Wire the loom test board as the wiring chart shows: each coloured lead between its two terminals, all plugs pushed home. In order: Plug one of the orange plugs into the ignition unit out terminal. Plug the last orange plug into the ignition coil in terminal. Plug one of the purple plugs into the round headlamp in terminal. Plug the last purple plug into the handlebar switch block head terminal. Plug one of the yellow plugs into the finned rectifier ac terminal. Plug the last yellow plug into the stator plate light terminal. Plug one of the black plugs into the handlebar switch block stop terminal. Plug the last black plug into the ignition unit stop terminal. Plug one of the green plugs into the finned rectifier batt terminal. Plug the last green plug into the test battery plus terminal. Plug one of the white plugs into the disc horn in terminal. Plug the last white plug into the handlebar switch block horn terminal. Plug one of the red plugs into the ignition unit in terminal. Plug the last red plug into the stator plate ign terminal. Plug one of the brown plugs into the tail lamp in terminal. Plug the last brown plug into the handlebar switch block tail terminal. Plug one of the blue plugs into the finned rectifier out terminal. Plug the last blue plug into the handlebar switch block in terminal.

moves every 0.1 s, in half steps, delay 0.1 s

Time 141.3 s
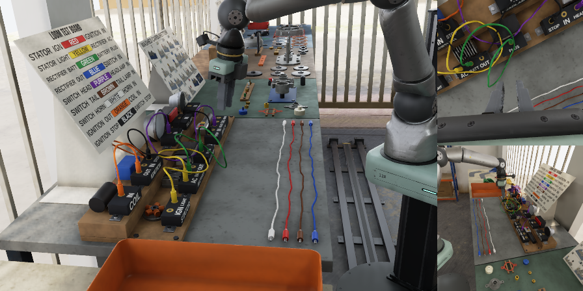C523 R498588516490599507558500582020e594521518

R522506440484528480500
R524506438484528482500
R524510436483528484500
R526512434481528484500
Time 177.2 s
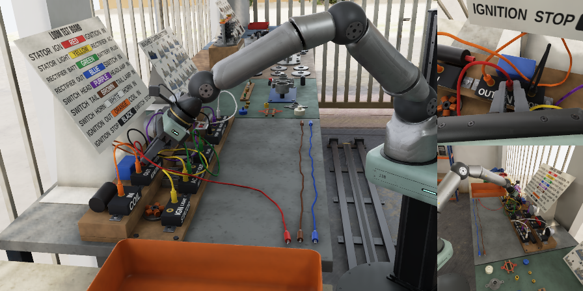C523 R446612496432573490485500599010e570538516

R502498500500500500510
R502498500500500500509
hold
hold
hold
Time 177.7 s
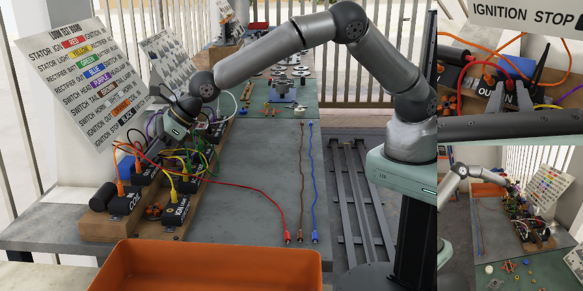C523 R446611496432573490485500599019e570538516

hold
R508476503500502496500
R518450504501504490500
R526426502501510484500
R528420505502516478500
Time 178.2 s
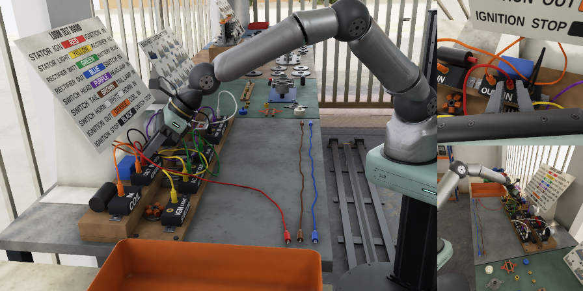C523 R449604496436576492487500599019e573535516

R528420503502520476500
R524432504502526474500
R520446500500528474500
R522458498498528474500
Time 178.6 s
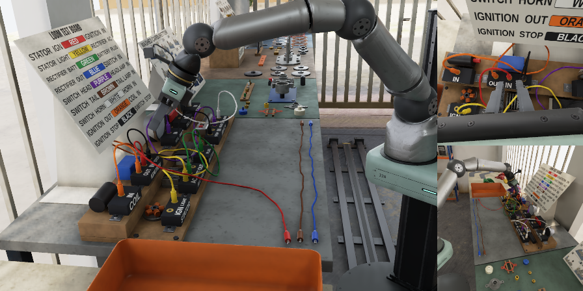C523 R454587497450587502504500600019e571538514

R538470498496528474500
R553480495496528476500
R563486492494528475500
R564496486492526475500
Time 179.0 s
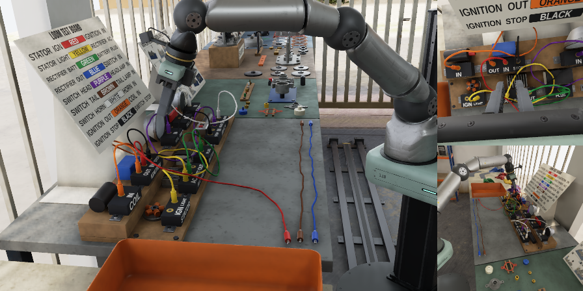C523 R464581496468594508525500597019e569541513

R562502480492528477500
R561504476492528477500
R557508471490528477500
R551510469488528477500
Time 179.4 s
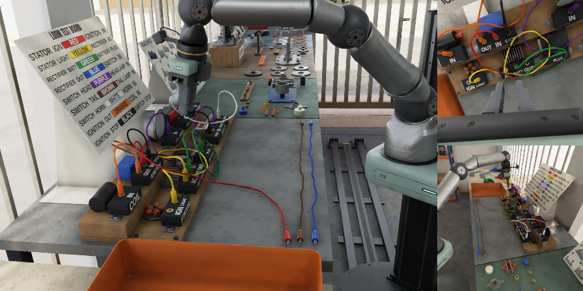C523 R477581491487599507545500589019e571540512

R546514462488528479500
R540516458486526481500
R536518453484526480500
R533518451484528480500
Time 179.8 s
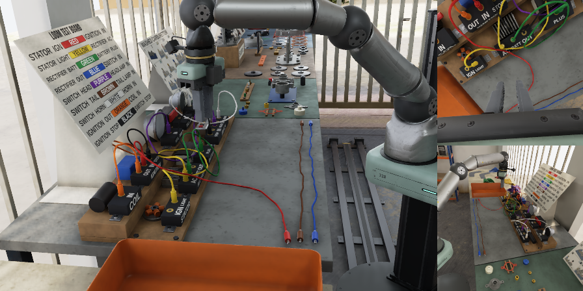C523 R487584482503600497563501578019e570541511

R535520451484528482500
R542522454484528482500
R550522456481528484500e535472491
R552524459479528486500
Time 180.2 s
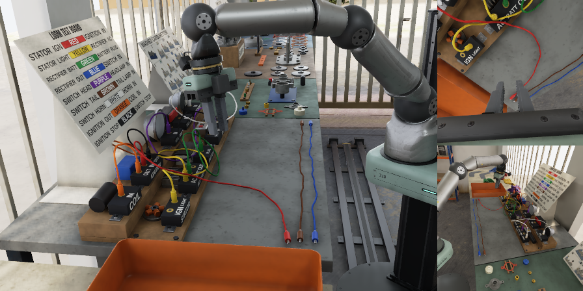C523 R496589472514597483579499562019e575538509

R556524461479526488500
R554528463479526488500
R552532463479528488500
R548534462479528490500
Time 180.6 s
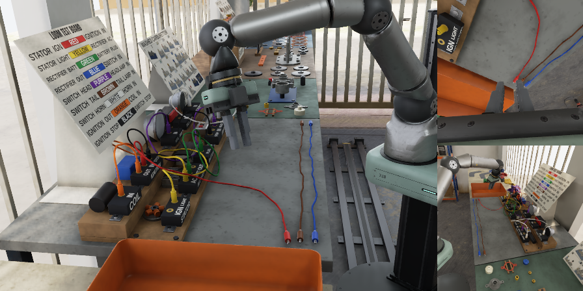C523 R508595463518592464590500544019e584529511

R546536464479528492500
R543540466479528492500
R541546466476526494500
R537550467476526496500
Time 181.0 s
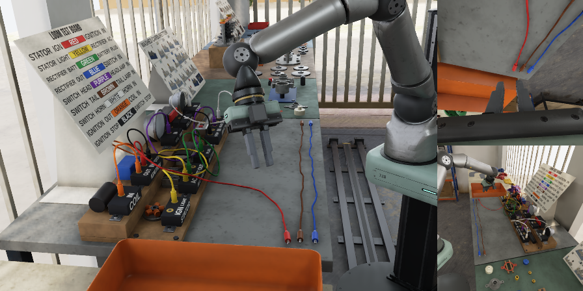C523 R518603454514583446597500524019e591524513

R529552471478526496500
R523554474480524498500
R516552479482520500500
R509546485486516501500
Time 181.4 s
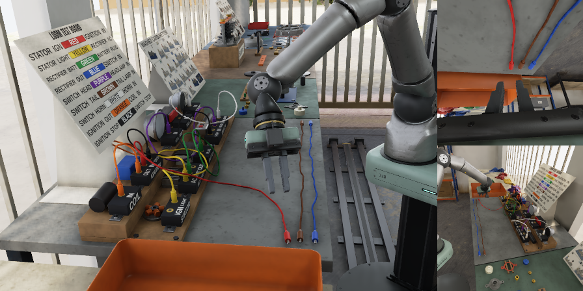C523 R524615448503573431600500505019e593523514

R505540490490512499500
R503532492492510499500
R500518498
R500504500
